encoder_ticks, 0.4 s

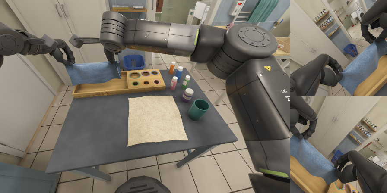R joints 118 11 -94 82 -121 67 -111, 638 64 190, 26 6 -96, 94 20 27, 3, tips 16 40 123, 24 58 125, 5 57 124, -10 43 56, -22 42 51. L joints 87 48 -49 98 57 -75 29, 638 243 191, 27 -5 -96, -94 20 -27, 0, tips 16 -41 122, 23 -55 125, 6 -55 124, -10 -43 56, -22 -42 51. Torso joints 169. Base. Head -9 37. Camera 172 -12 446, 66 -12 -74, -15 -99 3
3394,2170,979,2985,675,2811,782,3,16,40,123,24,58,125,5,57,124,-10,43,56,-22,42,51,3035,2593,1493,3161,2697,1193,2374,0,16,-41,122,23,-55,125,6,-55,124,-10,-43,56,-22,-42,51,169,0,0,2048,1946,2474

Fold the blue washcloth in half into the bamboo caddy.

3337,2118,960,2778,635,2670,687,0,17,53,118,23,50,122,5,50,121,-10,43,56,-21,41,51,3043,2500,1460,2965,2645,1337,2298,0,17,-52,118,22,-49,122,5,-49,121,-10,-43,56,-21,-41,52,169,0,0,2048,1947,2474
